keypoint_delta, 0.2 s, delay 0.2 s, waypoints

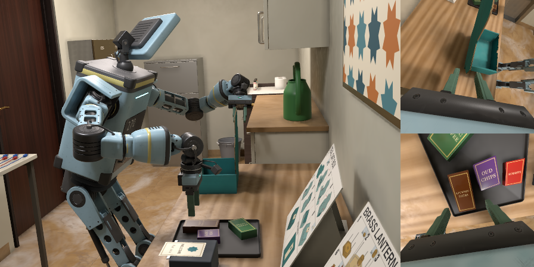R -51 525 1302, -1 100 0, -15 0 -99, 82. L 163 370 1963, -10 76 -64, -99 -5 10, 36. Base. Camera 612, -1 21 98, 100 6 0

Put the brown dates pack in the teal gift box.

R518550507498500478504499516 L500501500500500500500500500 B500500500
